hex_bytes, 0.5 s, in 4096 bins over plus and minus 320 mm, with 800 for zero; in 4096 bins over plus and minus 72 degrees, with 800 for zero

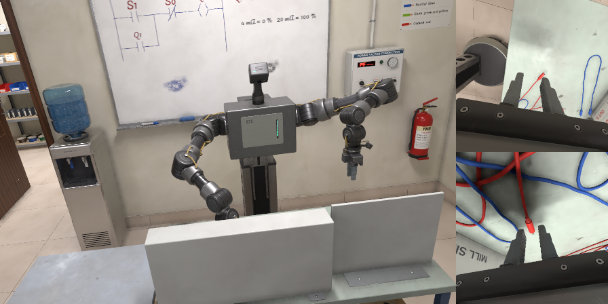R 29 929 1101, 49 87 -2, 5 0 100, 23. L 507 748 1372, 0 100 0, 8 0 -100, 30. Base. Camera 960, -4 39 92, 100 9 0

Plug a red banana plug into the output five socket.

8227FF83D800800800CB8800800800800800800BA7800800800
